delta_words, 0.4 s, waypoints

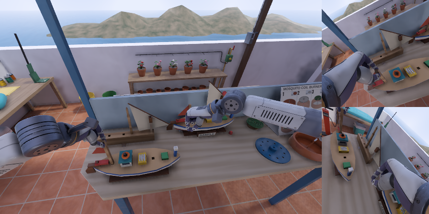R 135 443 407, -12 99 -4, -80 -7 59, 0, tips 13 41 123, 18 52 125, 6 44 68, -10 41 61, -22 40 55. L -223 411 307, 26 96 6, 18 1 -98, 0, tips 15 -36 124, 17 -57 126, 7 -44 64, -9 -41 58, -20 -38 57. Base. Camera 641, 0 61 79, 100 0 0

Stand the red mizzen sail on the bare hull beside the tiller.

R right 0 open 1t501503499i500497499m500500500r500500500l500500500 L down 3 tipaway 1 ccw 4 tipleft 1t502485495i502516494m500500500r500501500l500499500 B500500500
